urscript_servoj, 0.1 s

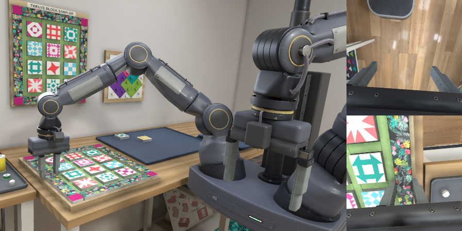R joints 33 44 8 69 -27 60 73, 516 -485 35, 0 -1 -100, 100 3 0, 31. L joints -16 15 1 100 -20 72 25, 415 163 229, 0 0 -100, 0 100 0, 110. Torso joints 502. Base. Camera 829 351 421, -70 -69 -19, -71 70 9
servoj([0.5836, 0.7672, 0.1316, 1.2116, -0.4768, 1.0391, 1.2675]) # right
rq_move(183) # right
servoj([-0.2851, 0.2623, 0.0234, 1.7492, -0.3567, 1.2600, 0.4404]) # left
rq_move(0) # left
set_torso([0.502])
set_base([0.000, 0.000, 0.0000])

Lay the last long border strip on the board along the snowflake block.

servoj([0.5819, 0.7685, 0.1311, 1.2104, -0.4767, 1.0406, 1.2690]) # right
rq_move(148) # right
set_base([0.000, 0.000, -0.0002])
